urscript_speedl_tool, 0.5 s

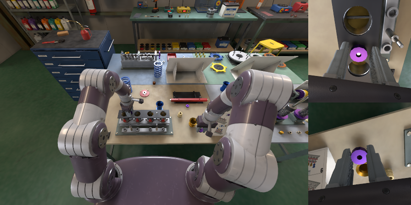R 281 665 309, 0 100 -1, -100 0 7, 26. L -166 694 450, 0 100 0, -20 0 -98, 37. Base. Head 0 52. Camera 1604, 0 79 61, 100 0 0

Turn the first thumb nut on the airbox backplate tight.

speedl(in_tool([0.000, 0.000, 0.000, 0.00, 0.00, 0.00]), a=5) # right
rq_move(211) # right
speedl(in_tool([0.000, 0.000, 0.001, -0.01, 0.00, -2.05]), a=5) # left
rq_move(154) # left
set_base([0.000, 0.000, 0.000])
set_head([0.00, 0.00])
